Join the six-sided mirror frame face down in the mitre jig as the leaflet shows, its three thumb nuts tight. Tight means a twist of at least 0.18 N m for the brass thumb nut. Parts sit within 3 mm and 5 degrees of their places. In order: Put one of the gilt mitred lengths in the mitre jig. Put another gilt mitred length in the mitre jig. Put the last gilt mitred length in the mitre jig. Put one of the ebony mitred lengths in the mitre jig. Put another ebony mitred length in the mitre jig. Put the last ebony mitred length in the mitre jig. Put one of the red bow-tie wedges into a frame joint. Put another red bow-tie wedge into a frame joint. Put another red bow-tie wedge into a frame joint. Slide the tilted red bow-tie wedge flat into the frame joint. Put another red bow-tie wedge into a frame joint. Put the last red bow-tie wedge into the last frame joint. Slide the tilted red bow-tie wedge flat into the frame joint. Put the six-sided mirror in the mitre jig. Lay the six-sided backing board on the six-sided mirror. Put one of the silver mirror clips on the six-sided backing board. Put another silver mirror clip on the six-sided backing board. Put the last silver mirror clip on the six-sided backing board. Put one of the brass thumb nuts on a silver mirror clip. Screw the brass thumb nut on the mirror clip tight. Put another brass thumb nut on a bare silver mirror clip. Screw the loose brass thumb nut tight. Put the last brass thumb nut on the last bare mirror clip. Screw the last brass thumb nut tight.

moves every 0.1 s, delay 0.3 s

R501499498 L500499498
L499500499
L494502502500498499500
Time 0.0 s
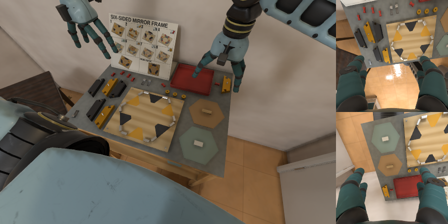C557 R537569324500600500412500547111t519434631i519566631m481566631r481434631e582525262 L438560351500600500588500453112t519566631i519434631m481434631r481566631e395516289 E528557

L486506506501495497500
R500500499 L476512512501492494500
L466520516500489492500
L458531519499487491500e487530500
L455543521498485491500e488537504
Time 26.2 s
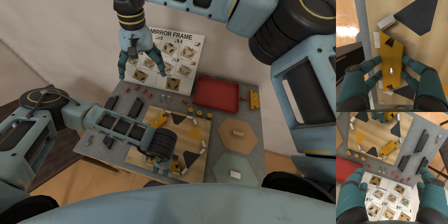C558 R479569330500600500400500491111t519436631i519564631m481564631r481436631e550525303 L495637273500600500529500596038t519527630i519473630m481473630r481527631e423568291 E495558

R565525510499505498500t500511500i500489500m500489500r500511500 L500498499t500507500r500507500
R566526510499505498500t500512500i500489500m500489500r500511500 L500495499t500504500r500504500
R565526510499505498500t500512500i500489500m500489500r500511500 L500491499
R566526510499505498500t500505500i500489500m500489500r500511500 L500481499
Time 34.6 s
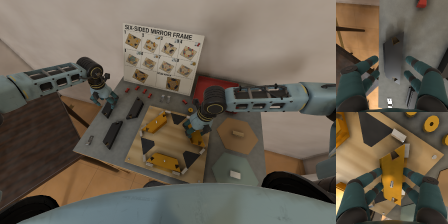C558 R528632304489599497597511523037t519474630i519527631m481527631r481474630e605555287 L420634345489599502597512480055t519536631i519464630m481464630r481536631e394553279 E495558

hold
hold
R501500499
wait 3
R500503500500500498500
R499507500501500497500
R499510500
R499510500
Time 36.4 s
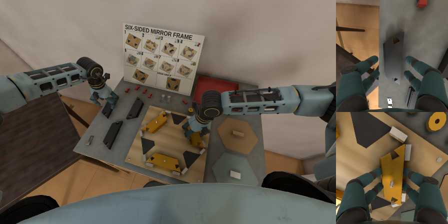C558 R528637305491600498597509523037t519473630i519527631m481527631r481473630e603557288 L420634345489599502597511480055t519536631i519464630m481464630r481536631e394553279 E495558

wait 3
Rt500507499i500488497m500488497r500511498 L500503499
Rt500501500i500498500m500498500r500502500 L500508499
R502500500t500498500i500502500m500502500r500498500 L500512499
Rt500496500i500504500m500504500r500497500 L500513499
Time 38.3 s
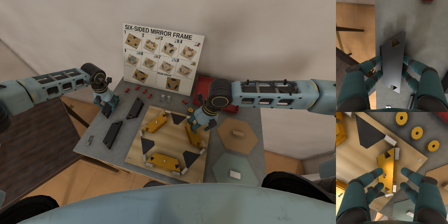C558 R534626309492600498595508530033t519476631i519525631m481525631r481475631e607553284 L420640345489599502597511480038t519527630i519473631m481473631r481527631e395556280 E495558

R556499534500480496500t500512496i500481493m500481493r500518493e508494489 L509461497500496499500t500486497i500522493m500523493r500477493
R556499533500480495500t500501500i500497500m500497500r500503500e506495492 L520458494500491499500t500487497i500521493m500522493r500478493
R556499534500480495500t500505499i500492498m500492498r500508498e503497496 L537467491500483499500i500521494m500521494
R556500534500480496500t500494503i500511504m500511504r500490504e501497499 L553481487500475499500t500488497i500520494r500479493
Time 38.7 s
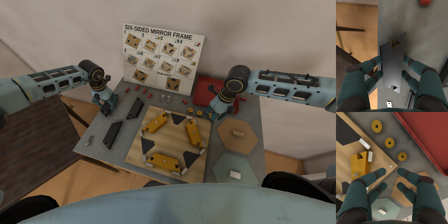C558 R553625320497600496587505550018t519482630i519517630m481516630r481483630e613551277 L420635345489599502598511481037t519527630i519473630m481473630r481527631e394554279 E495558

R556500534500480496500i500509503e498499503 L565491485500470498500m500520494
R556500535500480496500r500491503 L569497483500467498500
R555500534500481495500 L570499482500467498500
R555499534499481495500 L570499482499467499500
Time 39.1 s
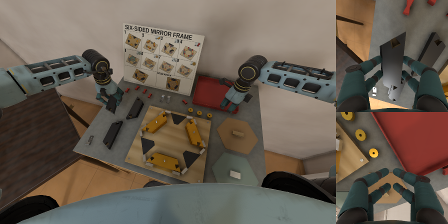C558 R572625332502600495572502569011t519485630i519512629m481512629r481488629e615549275 L433625342490599501599510502038t519527630i519473630m481473631r481527631e395550281 E495558

R555499534499480495500t500499500 L570499482499467499500
R554501534499480496500 L570499483499467499500
R548510530499483496500 L570499483500467499500
R539519524499486496500 L570499482500467499500
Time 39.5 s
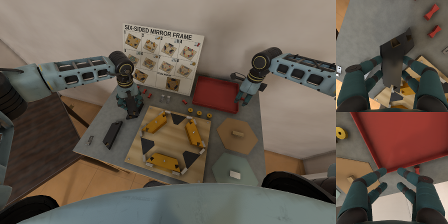C558 R591625344507600495555500583021t519482631i519519631m481519631r481481631e613549277 L457625337492600497591509540038t519527630i519473630m481473631r481527631e405551287 E495558

R525526515500491497500 L569499482499466500500
R512526508 L569499482499466500500
R504519502501498498500 L568500483499467501500
L565503483499469500500
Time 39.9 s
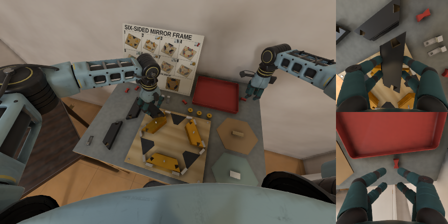C558 R607629354511599494538501592022t519481631i519519631m481519631r481481631e608552283 L481625331494600493569509572038t519527630i519473630m481473631r481527631e419553293 E495558

L549510487499477500500
L529516491500486500500
L512516495500493500500
L504510498
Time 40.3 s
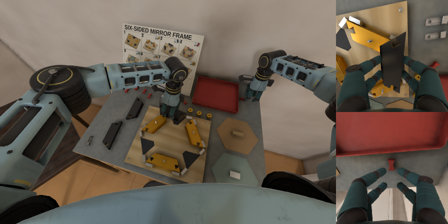C558 R609635355513599495535500594022t519481631i519519631m481519631r481481631e605555285 L504625325496599489537511592038t519527630i519473630m481473631r481527631e438555296 E495558

R498499499 L501505499
Lt500489497i500519494r500480494
hold
hold
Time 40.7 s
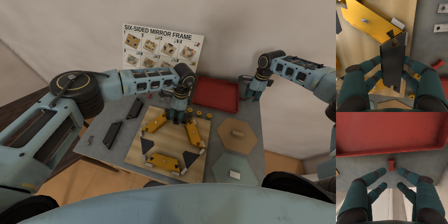C558 R609635356513599495535500594022t519481631i519519631m481519631r481481631e605555285 L510630324496599488529512595038t519527630i519473630m481473631r481527631e445559295 E495558

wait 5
R498498498 L498499498
hold
hold
L498499499
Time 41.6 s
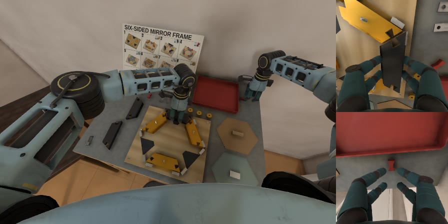C558 R609636356513599495535500594022t519481631i519519631m481519631r481481631e605555285 L510631324497599489529512595038t519527630i519473630m481473631r481527631e446559295 E495558

hold
hold
hold
L499502498501499499500
L498505498
